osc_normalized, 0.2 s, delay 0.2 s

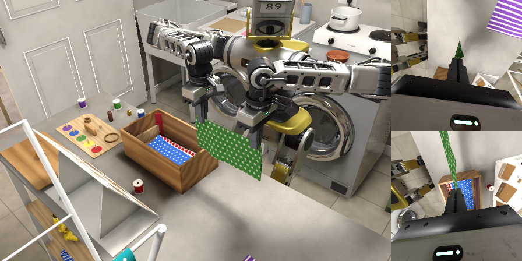R 423 28 266, 0 0 -100, 100 0 0, 2. L 424 221 267, 0 0 -100, 100 0 0, 2. Base. Camera 1049 610 852, -57 -56 -59, -67 74 -5

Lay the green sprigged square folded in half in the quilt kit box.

[-0.048, -0.238, 0.001, -0.005, 0.000, -0.007, 0.93, -0.044, -0.239, 0.000, 0.005, -0.001, -0.013, 0.93, 0.000, 0.000, 0.000]
